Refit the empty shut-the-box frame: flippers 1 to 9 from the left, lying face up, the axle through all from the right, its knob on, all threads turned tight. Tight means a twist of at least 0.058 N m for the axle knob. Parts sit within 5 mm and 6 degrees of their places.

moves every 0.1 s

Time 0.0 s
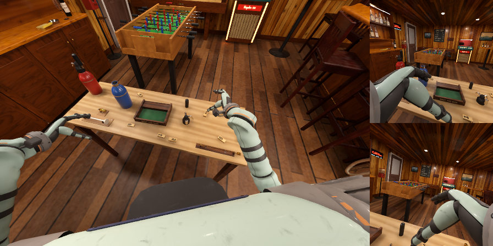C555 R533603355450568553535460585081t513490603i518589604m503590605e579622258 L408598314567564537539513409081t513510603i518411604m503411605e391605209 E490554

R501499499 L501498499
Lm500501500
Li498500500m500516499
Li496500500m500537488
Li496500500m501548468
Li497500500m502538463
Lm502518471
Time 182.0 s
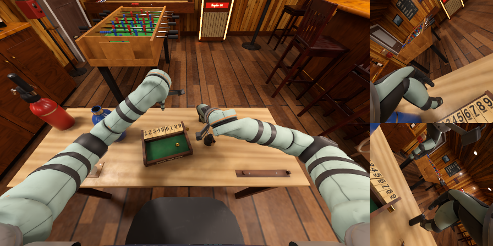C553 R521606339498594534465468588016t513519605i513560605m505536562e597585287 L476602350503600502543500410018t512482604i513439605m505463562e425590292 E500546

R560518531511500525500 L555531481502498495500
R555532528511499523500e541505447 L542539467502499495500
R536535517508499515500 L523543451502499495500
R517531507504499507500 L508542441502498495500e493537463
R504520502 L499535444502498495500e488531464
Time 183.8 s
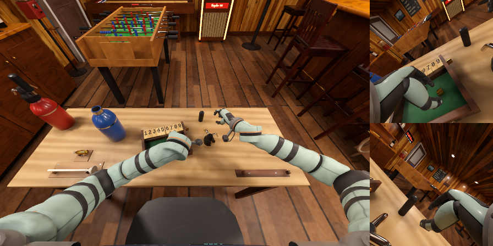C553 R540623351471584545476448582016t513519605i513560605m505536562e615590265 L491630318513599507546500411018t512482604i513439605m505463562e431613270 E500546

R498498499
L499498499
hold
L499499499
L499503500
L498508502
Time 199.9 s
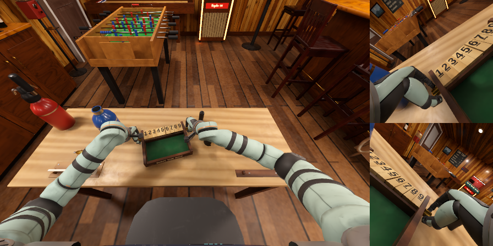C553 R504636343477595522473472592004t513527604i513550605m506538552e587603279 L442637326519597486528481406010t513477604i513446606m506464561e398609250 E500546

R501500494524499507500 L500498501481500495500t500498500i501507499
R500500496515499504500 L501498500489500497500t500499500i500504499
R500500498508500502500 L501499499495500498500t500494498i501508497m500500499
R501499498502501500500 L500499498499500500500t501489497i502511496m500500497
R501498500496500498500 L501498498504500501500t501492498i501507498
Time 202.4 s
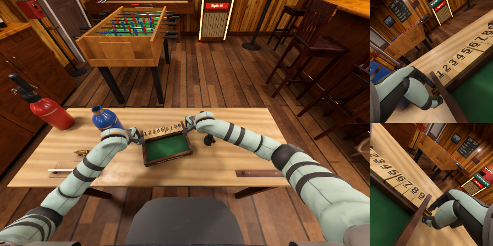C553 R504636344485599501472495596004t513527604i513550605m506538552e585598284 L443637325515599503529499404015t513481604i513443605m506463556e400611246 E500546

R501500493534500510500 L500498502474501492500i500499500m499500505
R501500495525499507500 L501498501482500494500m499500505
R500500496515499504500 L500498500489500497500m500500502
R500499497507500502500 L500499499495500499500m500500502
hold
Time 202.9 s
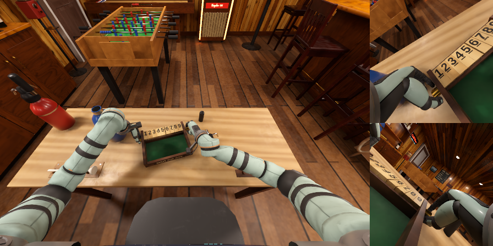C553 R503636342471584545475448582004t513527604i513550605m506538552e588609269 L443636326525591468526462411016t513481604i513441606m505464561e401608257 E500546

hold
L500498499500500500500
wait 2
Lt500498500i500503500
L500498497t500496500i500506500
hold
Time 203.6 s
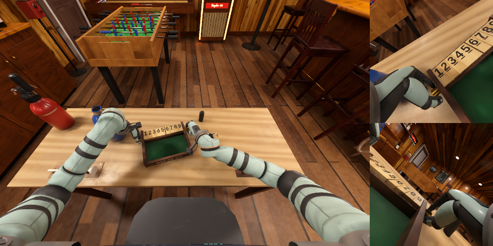C553 R504636342471584545475448582004t513527604i513550605m506538552e588609269 L442636325525591467526461411012t513479604i513444606m505464562e401608257 E500546

L500499498t499496501i500506500
R500498500496499499500t502514495i502488496e502492510 L500499498503499501500t499496501i500506500
R500498501490499497500 L501498497508499502500t500496500i500501499
R500497503480500495500 L501498496515500504500t500494499i500500499
R500497504472501492500 L501498496521500506500t500496499i501506499
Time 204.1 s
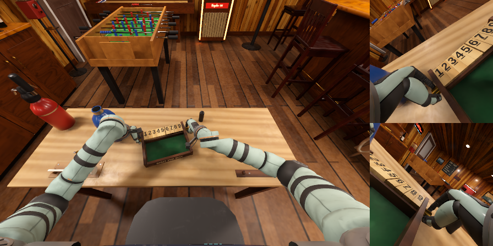C553 R503637343476594525473469591004t513528604i513551605m506538552e588604276 L442636325521596483528478407007t513474605i513447605m505463563e400610252 E500546

R499497504465500489500e484466543 L501498495527500508500t500492498i501512498m500500498
R498497505461500488500e476462545 L501499494530500509500t501488496i503517495m500500497
R499498506459500488500 L501500494531500509500t501486496i503517494
R499498505460500488500 L501500495530500509500m500500497e496502465
R499498504465500490500 L502500495526500508500m500500497e498500472
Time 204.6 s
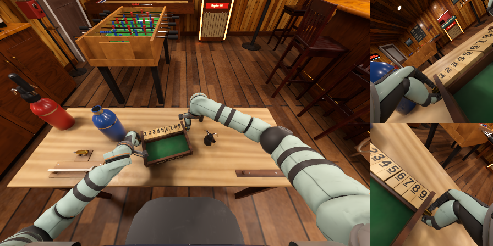C553 R503637344498590455474542587004t514528604i513551605m506538552e573586297 L443636324504593537527535410005t514474605i514450606m505463559e399613232 E500546

R499499503472500492500 L501501495522500506500t500486495e500501478
R499499501482500495500 L501500496515500504500m500500497
R500498500491500497500 L501500498507500502500t500489497i501511496m500500498
Lt500497499i500504499m500500501
R501498499503500501500 L501499500498500500500t500501500i500499500
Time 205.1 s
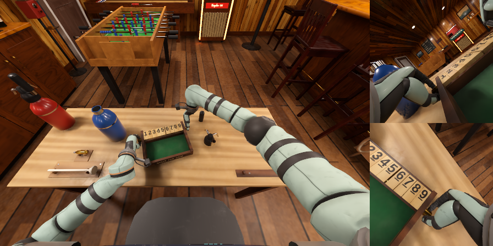C553 R503636344504577436477563574004t513528604i513551605m506538552e559580302 L443636324499585553525551418006t514474605i514449606m505463557e399614225 E500546

R501497498512500504500 L500498501491500498500t500502500i500499500
R502497497521500506500 L500497502484500495500t500502500i500499500
R503497495531500509500 L500497503477500493500t500502500i500498500e500498526
R503497494539500511500 L499497504471500492500t500505500i500493499m500500501
R503498492542500513500 L500497504468500491500t499507500i499492499m500500502e507499540
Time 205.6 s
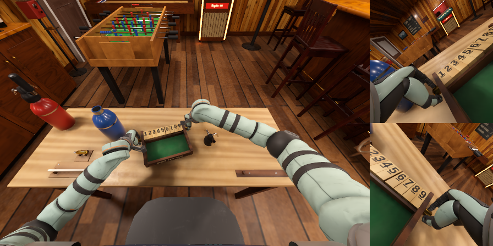C553 R504636344490598485471512595004t513528604i513551605m506538552e579588294 L442636325510598515529512405012t513479605i514445606m505463558e400613236 E500546

R503499492542500513500 L501498503467501490500t499499500i499504500m500500504e509497543
R502499493539500512500 L500498503470501491500t500498500i499504500
R501500493534500511500 L500498503474500492500t500497500
R500499494524500507500 L501499501481500495500i500507500
R500499496515500504500 L500498500489501497500i500506500
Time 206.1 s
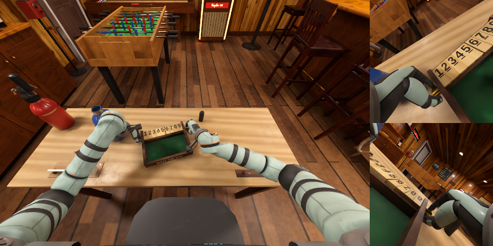C553 R503636342472586542474451584004t513528604i513551605m506538552e589606273 L442636325524592470527464411010t513479605i513448606m505463562e403610254 E500546

R500499497508500502500 L500498499495500498500i500505500
R500499498502500501500 L500499498499500500500t500495499i501505498
R500498500496500499500 L501499497504500501500t500490498i501509496m500500498
R501497501490500497500 L501498497508500502500t501486496i503513494m500500497
R500496503481500494500 L501498497515500504500
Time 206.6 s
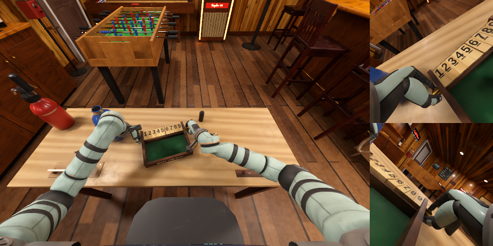C553 R503636343473590535474458587004t513528604i513551605m506538552e589606273 L442636325523594476527470409006t514476604i514451605m505463560e403611254 E500546

R500496504472501492500e492471538 L501498496521500506500t501487496i503514495m500500497
R499497505465500490500 L501498495526500508500m500500497
R499498505460500488500 L501499494530499509500
R499498505459500488500 L501499494531499509500m500500497
R499498506460500488500t500513496i502487495 L502500494530500509500e493500464
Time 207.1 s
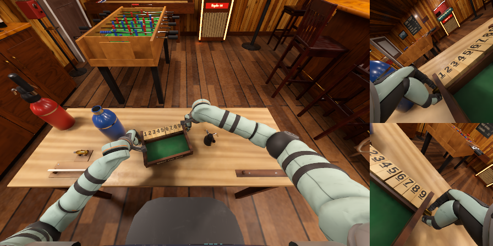C553 R503637344493595468472529592004t514528604i513551605m506538552e578589294 L442636324507596527529524407006t515475604i516451606m505463556e401615235 E500546

R499498505465500490500 L502501495527501507500
R499498503472500492500 L501501496522501506500i500513495m500500498
R500499501482500495500 L501500496514501504500
R500498500491500497500 L502500498507501502500t499490497i500510496
L501500499t500497499i501504499m500500501
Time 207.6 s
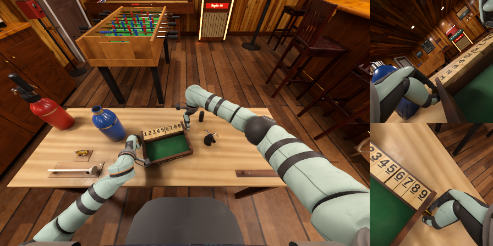C553 R503636344503576435478564574004t513528604i513551605m506538552e559579302 L443636324500585553524552418006t514475604i513451605m505463554e401615224 E500546

R501498499503500501500 L500499499498499500500t501501500i502500500
R501497498512500504500 L499499501491499498500t501502500i502499500
R502497496521500506500 L499498502485500495500t500502500i501499500e497498518
R503497495531500509500 L500498503477500493500t500502500i500498500
R503497493539500511500 L500497504470500492500t500506500i500493500m500500501e505500536
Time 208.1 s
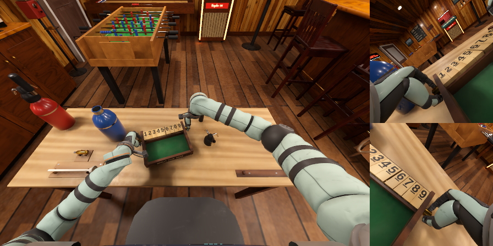C553 R503637344494595469472528592003t513528604i513551605m506538552e574585298 L442637325507596527529524407010t515479604i515448606m505463555e401614230 E500546

R503497492542500512500 L500497504467500491500t499506500i499492500m500500504e509500542
R503498492542500513500 L500497503467500490500t498506500i498493499m500500505e511499543
R502499493539500512500 L501498503470501491500t498501500m500500505
R501499493534500511500 L501498502475501493500t498498501i498499500m500500504
R501499494524499508500 L500498501482500495500t499497500
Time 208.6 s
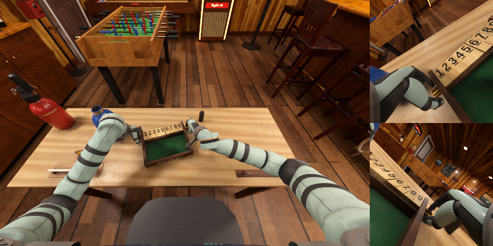C553 R503636342472589537474456586004t513528604i513551605m506538552e589603277 L442636325523594474527468409018t513483605i513441605m505463561e405613251 E500546

R500500496515499504500 L500498500489500497500
L500499499495501498500
Lt500499500
R501498499501501500500
hold
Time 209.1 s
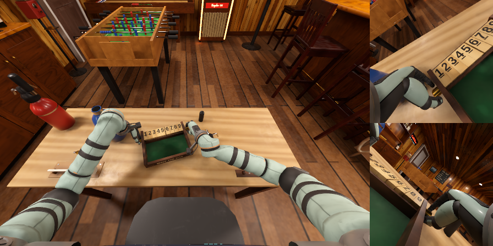C553 R503636342470584545475448582004t513528604i513551605m506538552e590607271 L442636325525591468526461411016t513481604i513441606m505463562e405611255 E500546

hold
R500498499500499500500 L501498498500499500500t500498500i500504500
L501498497t500495500i500506500
R501498499 L501499497i500506500
L501499498500499501500t500496500i501507500
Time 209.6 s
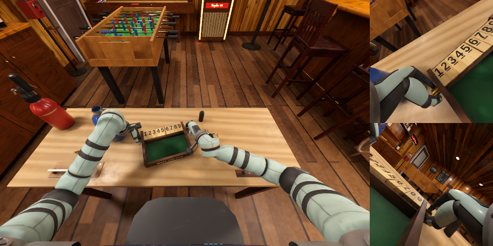C553 R503636343470584545475448581004t513528604i513551605m506538552e590607271 L443636324526591468527461412010t513477604i513445606m505463562e405612255 E500546

R500497500496499499500 L501498498503499502500t500496500i501507500
R500497501490499497500 L501498498508500502500t500496500i500502499
R500496502481500494500 L501498496515500504500t499500500i500503499
R499496503472501491500 L501498495521500506500t500495498i501508497
R499497505465500489500e484463543 L501498495526500508500t500490497i502514496m500500497
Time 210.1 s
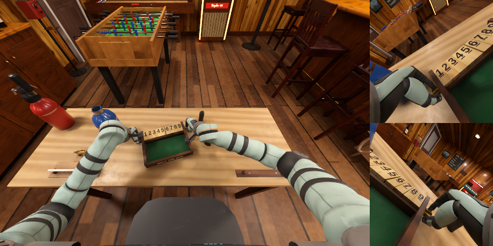C553 R503637343480597513471481594004t513528604i513551605m506538552e588599282 L443636324518598493530488405007t513475604i513449606m505463562e405614247 E500546

R498498505461500488500e476459544 L501499495530500509500t501486496i503516495
R499498505459500488500 L501499495531500509500
R499498505459500488500 L502500494530500509500t501486496i502514495m500500497e492499464
R498498504465500490500 L502501495527500508500e495499471
R498498503472500492500 L501501496522500506500m500500497e499500478
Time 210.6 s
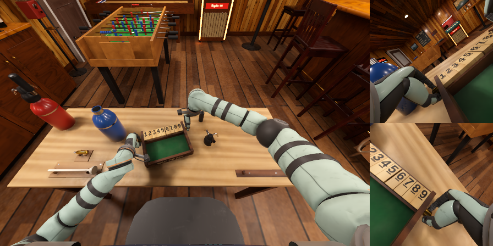C553 R503637344499587450474548584004t513528604i513551605m506538552e569581301 L443636324502591541528539412006t513475604i513450606m505463558e402615227 E500546

R500499501482500494500 L501501496514500504500
R500498500491500497500 L501501497507501502500t500490497i502510496
L501500499t500497499i501504499m500500501
R501497498503500501500 L500500500498499500500t500501500i500499500
R502497498512500504500 L500499501491499498500t500502500
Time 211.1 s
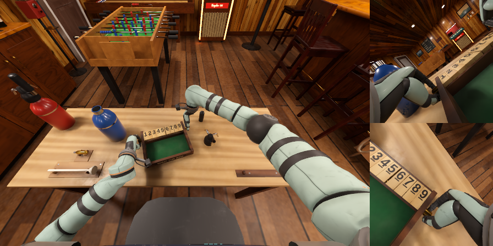C553 R503636344503579439476560576004t513528604i513551605m506538552e560578302 L443636323499586550526549417007t513475604i513448606m505463557e402615223 E500546

R502497497521500506500t502512496 L500498502484500495500t500502500i499499500
R503497495531500509500 L499497503477500493500t500503500i500498500e501500527
R503497493539500512500 L499497504471500491500t500506500i500493499m500500501
R503497492542500514500 L500498504468500490500t500507500i500493499m500500502
R502498492542500514500 L501498503467500490500t499496500i500504500m500500505e514500543
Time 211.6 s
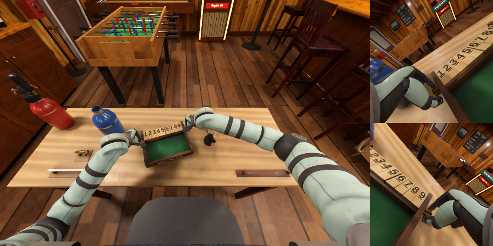C553 R504636343484599501470495595004t513528604i513551605m506538552e584589292 L443637324515599503530498405017t513482604i513442605m505463559e405616238 E500546

R502499493539500512500 L501498503470501491500i500504500
R501499493534500510500 L500498503474501493500t500494500
R500500494524500508500 L499498501482500495500t500495500i501506500
R500500496515500505500 L500498500489500497500t500501500
R500499498507500502500 L500499499t500501500i500503500
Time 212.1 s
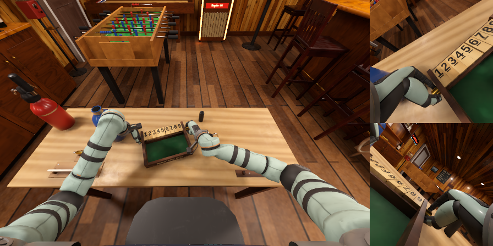C553 R503636342470585543474449582004t513528604i513551605m506538552e590605273 L443636324525592469528462412007t513476605i513449606m505463562e408614254 E500546

Lt500495499i500504498m500500499
R500497500496500499500 L500499498503500501500t501489497i501507497m500500497
R500497501490500497500 L501498497508500502500t502485496i502510496
R500497502481500494500 L501498496515500504500i502510496m500500497
R500496504472500491500 L501498496521500506500t501487496i502512495m500500497
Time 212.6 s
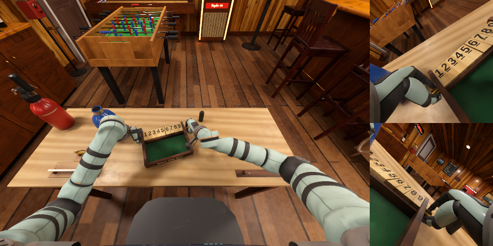C553 R503637343476594525472468590004t513528604i513550605m506538552e589602279 L443636324521596484529478407005t513474604i514449605m506463559e408615249 E500546

R499497505465500489500 L501498495526500508500i502514495
R499498505461500488500 L501499494530500509500m500500497
R499498505459500487500 L501500494531500509500
R499498505460500487500 L501500494531500509500i502513495m500500498e490498464
R499498505465500489500 L501500495527500508500m500500498e493497471
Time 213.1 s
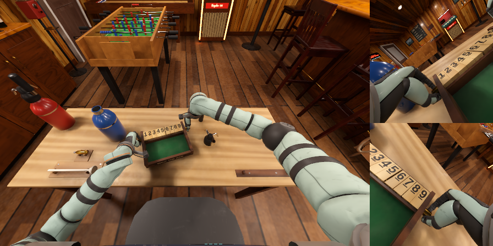C553 R503637344496592461472536589004t514528604i513550605m506538552e574583299 L443636324505594533529530409005t514474604i514450605m506463556e404616229 E500546

R499498503472500492500 L501501496521500507500e498499478
R500498501482500495500t501514495i502488496 L501500497514500504500t500487496m500500498
R500498500491500497500 L501499497508501502500t500490497i501510497
R501498499498500499500 L501499498503500501500t500497499i500503499m500499500
R501497499503501501500 L500499499498500499500t500501500i500499500m500500501
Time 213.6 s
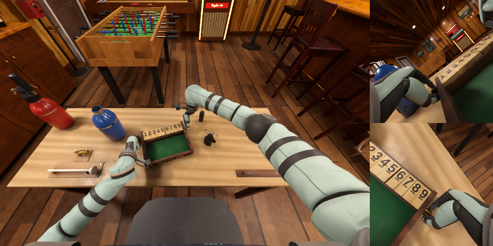C553 R503636344504577436476563574003t513529604i513551605m506538552e559578302 L443636323499585553526551418006t514474604i513449605m506462554e404616222 E500546

R502497498512501503500 L500498501491500497500t500502500
R502497497521500506500 L499498502484500496500t500502500i500499500
R503496495531500509500 L499497503477499493500t500503500i500498500
R503497493539500512500 L500497504471499491500t500505500i500494500m500500501e508503536
R503498492542500514500 L501497504468501491500t499506500m500500502e511502543
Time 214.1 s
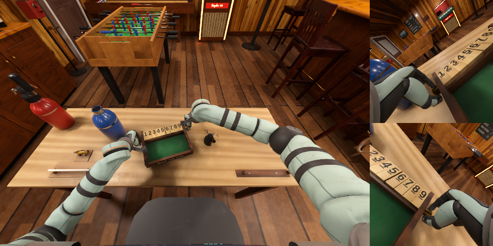C553 R503636344489598485471511595003t513529604i513551605m506538552e580585296 L443636324510598515530511405013t514479604i514445605m506463555e405617233 E500546

R503498492542500514500 L500497503467501490500t499504500i499495500m500500505e516501544
R502499492539500512500 L500498503470500491500t499501500m500500505
R501499493533500510500 L500499502474501492500m500500505
R500499494524499507500 L500499501482501495500t500499500m500500502
R500499496515499505500 L500498500489500497500m500500501
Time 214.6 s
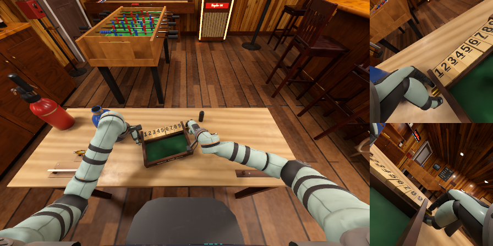C553 R503636342471586541473451583003t513529604i513551605m506538552e590603276 L443636324525592470528464411017t513481604i513441605m506463561e411616252 E500546

R500499498508500502500 Lm500500501
hold
L500498499500500500500
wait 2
Lt500498500i500503500
L500498498t500496500i500505500
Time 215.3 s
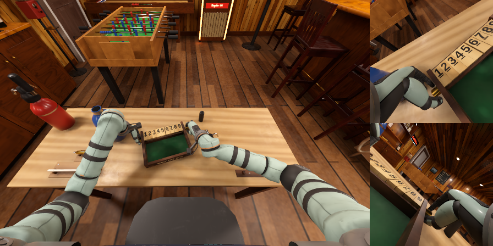C553 R503636343470584545474447581003t513529604i513551605m506538552e590606273 L443636324526591468527461412016t513481604i513441605m506463562e412615254 E500546

Rt501512496 Lt500496500i500505500
R501497499499500500500 Lt500496500i500505500
R501497500495500499500 L501499498503500501500t500496500i501505500
R500497501490500497500 L501498497508500503500i501506500
R500496502481500494500e498477528 L501498496515499505500t500497500i500501499
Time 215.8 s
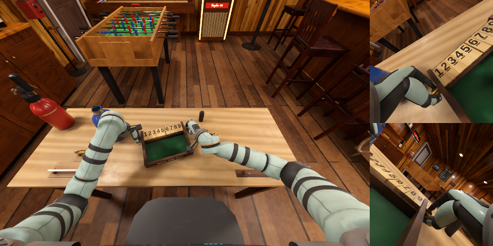C553 R503636343472588538473455585004t513528604i513551605m506538552e590603276 L443636324524593473528467410008t513475604i513447606m506463562e412616251 E500546

R499496503473500492500e493466538 L501498495521499506500t500501500i500503499
R499497504466500489500 L501498495526500508500t500495499i501508498
R499497505461500487500 L501499495530500509500t501490497i502513496m500500497
R499498506459500487500 L501500494531500509500t501486496i502514495
R498498505460500488500 L501500494530500509500e487497464
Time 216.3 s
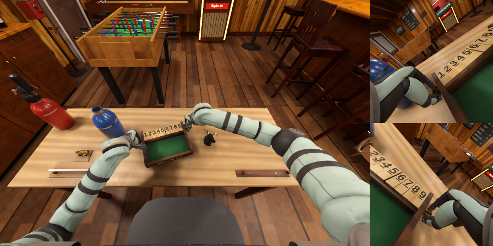C553 R503637344492597476471521593004t513528604i513551605m506538552e579584297 L443636324508597522530518406006t513475604i513450605m506463560e407618232 E500546

R498498504465500490500 L501501495527500508500i502513496m500500497e491496471
R499499503472500492500 L501501496522500507500
R500498501481500494500 L501501496514501505500t500486496i502512496m500500497
R500498500490500497500 L501501497507501502500t500490497i501509497
R500498499498500499500 L501500499502500500500t500497499i500504499m500500501
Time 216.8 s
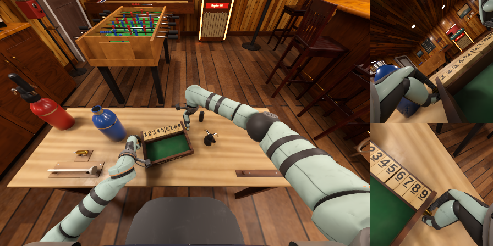C553 R503637344504576435476564573004t513528604i513551605m506538552e559576303 L443636323499585553525552418005t513474604i513450606m506463556e405617220 E500546

R501497499504500501500 L500499500498499499500t500501500i500500499
R502497498512500504500 L499499501491499497500t500502500i500499499
R502496497521500506500 L499499502484500495500t500503500i500499499
R503496495531500509500 L500498503477500493500t500503500i500498500e503502528
R503497493538500512500 L500497504471500492500t500506500i500493500m500500501
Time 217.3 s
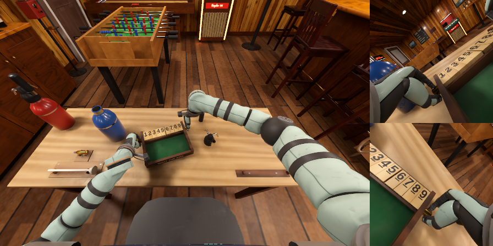C553 R503636344499590455473543586003t513528604i513551605m506538552e575580300 L443636323504593538529535411009t513477604i513447605m506463558e406617227 E500546

R503497492542500514500 L500497504467500491500t500506500m500500502
R503498492542500514500 L500498503467500490500t500496500i500502500m499501504e519502545
R502499492538500513500 L500498503470501490500i500504500
R501499493534500511500 L500498502475501492500t500494500i500504500
R500499495525500507500 L500499501482500495500t500495500i500505500m500500501
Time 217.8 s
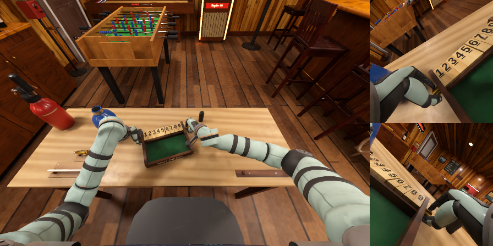C553 R503636343475593527472466590004t513528604i513551605m506538552e591599280 L443636324522596482529475408009t513477604i513446605m505464562e414618249 E500546

R500500496515500504500 L500499500489500497500t500501500
R500499498507500502500 L499498499495500499500i500505500
Lt500497499i500502499
R500498500496500499500 L501499498503500501500t500492498i501506498m500500498
R500497501490500497500 L501498497508500502500t500493498i501505498m500500497
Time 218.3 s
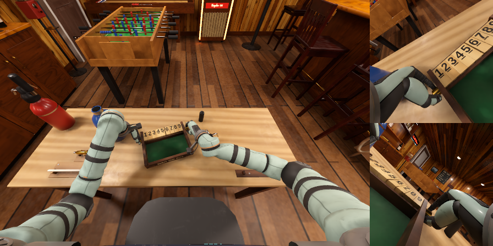C553 R503636343470586542473450582004t513528604i513551605m506538552e591603275 L443636324525592470528463411006t513475604i513449605m505464562e415617252 E500546

R500496502481500494500 L501498497515500505500
R500496503472500491500 L501498496521500507500i501506498m500500497
R499497504465500489500e484459543 L500498495526500508500t500494499i501507498m500500497
R499497505461500488500 L501499494530500509500t500492498i501508497
R499498506459500487500 L501500494531500509500t500491498i501509497m500500497
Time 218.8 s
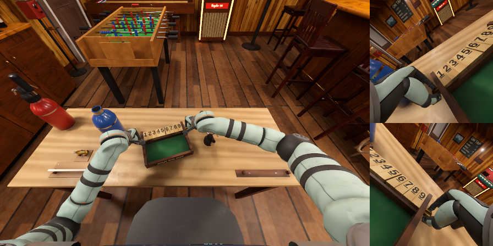C553 R503637343484599498470497595004t513528604i513551605m506538552e584586294 L443636324514599504531500405006t513474604i513449605m505463558e410619236 E500546

R499498506460500487500 L501500494530500509500t500489497i501510496e486496462
R499498505465500489500 L501500495527500508500t501488496i502511496m500500497e491496470
R499498503472500491500 L501501496522500506500t501487496i502512496
R500498501482500494500 L501500497514500504500m500500498
R500498500491500497500 L501499497507501502500t500490497i501509497
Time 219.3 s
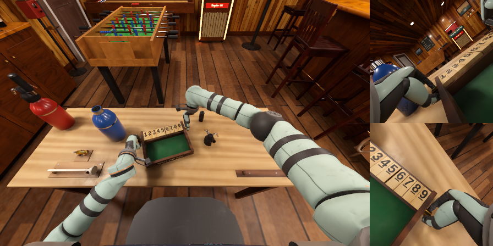C553 R503636344504578437476562575004t513528604i513551605m506538552e561575303 L443636323499586551526549417005t514474604i513450605m505463554e407618220 E500546

R501498499498500500500 Lt500497499i500503499m500500501
R501497499503500501500 L500499499498500500500t500501500i500500499
R502497498512500503500 L500498501491499498500t500502500i500499500
R502496497521500506500 L499498502485499495500t500502500i500499500
R503496495531500509500 L499497503477500493500t500502500i500498500e503502528
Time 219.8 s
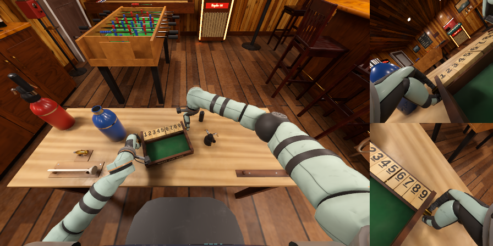C553 R503636344501586449473549583003t513529604i513551605m506538552e569577302 L443636323502591542528540413008t514476604i513448605m505463555e407618223 E500546

R503496493539500512500e551523477 L499497504471500491500t500504500i500496500
R503497492542500514500t500512496i503486495 L500497504468500490500t500504500
R502498492542500515500 L501498503467501490500
R502498492539500513500 L501498503470501491500t500501500i500498500m500500503e520500544
R501499493534500511500 L500498502474500492500i500498500m500500505
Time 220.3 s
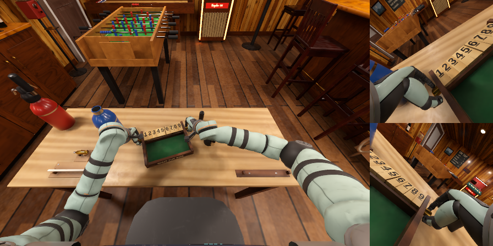C553 R503636343477595521471472592003t513528604i515551606m506538552e589594285 L443636324520597486530481406014t514480604i513444605m505463555e415620245 E500546

R500499494525499508500 L500499501482500495500t499500500i500498500m500500505
R500499495515499505500 L500499500489501497500m500500504
R500499497507500502500
R500498498 Li500499500m500500502
R500498499501500500500
